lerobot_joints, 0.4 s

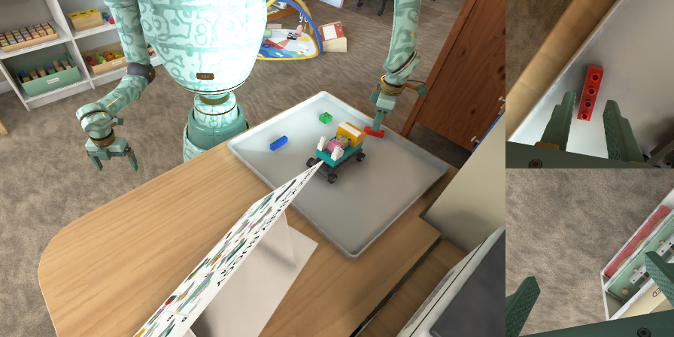R joints 6 -2 11 103 136 124 126, 372 -294 677, 0 0 -100, 0 100 0, 110. L joints 24 102 -55 105 108 -57 -91, 302 553 830, 0 -1 -100, 92 -39 1, 30. Torso joints 300. Base. Camera 1057 169 1440, -67 0 -74, -2 100 1
{"right_j1.pos": 6.0, "right_j2.pos": -1.6, "right_j3.pos": 10.9, "right_j4.pos": 102.5, "right_j5.pos": 135.9, "right_j6.pos": 123.7, "right_j7.pos": 125.8, "right_grip.pos": 100, "left_j1.pos": 24.1, "left_j2.pos": 102.3, "left_j3.pos": -55.0, "left_j4.pos": 105.3, "left_j5.pos": 108.2, "left_j6.pos": -57.2, "left_j7.pos": -91.0, "left_grip.pos": 28, "t1.pos": 300.1, "forward.pos": 0.0, "left.pos": 0.0, "turn_left.pos": 0.0}

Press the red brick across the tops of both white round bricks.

{"right_j1.pos": 6.0, "right_j2.pos": -1.6, "right_j3.pos": 11.0, "right_j4.pos": 102.5, "right_j5.pos": 136.0, "right_j6.pos": 123.7, "right_j7.pos": 125.8, "right_grip.pos": 100, "left_j1.pos": 22.9, "left_j2.pos": 98.6, "left_j3.pos": -55.5, "left_j4.pos": 102.9, "left_j5.pos": 104.5, "left_j6.pos": -56.2, "left_j7.pos": -90.6, "left_grip.pos": 28, "t1.pos": 300.1, "forward.pos": 0.0, "left.pos": 0.0, "turn_left.pos": 0.0}
